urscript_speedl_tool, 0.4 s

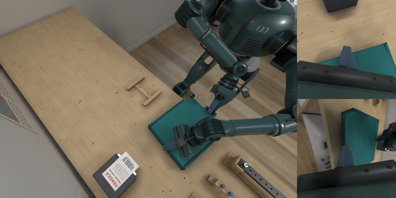R 316 635 294, -38 69 -61, -38 -72 -58, 0. L 107 649 129, -61 78 -13, -19 1 98, 0. Base. Camera 710, 5 88 48, 100 -5 0

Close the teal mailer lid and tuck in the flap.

speedl(in_tool([-0.016, 0.026, 0.032, 0.00, 0.00, 0.00]), a=5) # right
rq_move(255) # right
speedl(in_tool([0.000, 0.000, 0.000, 0.00, 0.00, 0.00]), a=5) # left
rq_move(255) # left
set_base([0.001, 0.000, 0.000])
